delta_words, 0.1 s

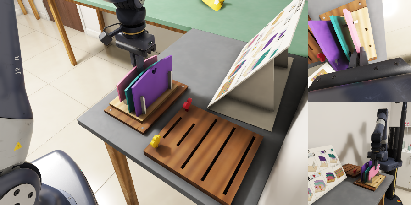R -73 400 562, 0 100 0, -80 0 61, 5. Camera 516, -4 70 72, 100 6 0

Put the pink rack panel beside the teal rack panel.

R down 15 away 1 tipaway 0 close 5
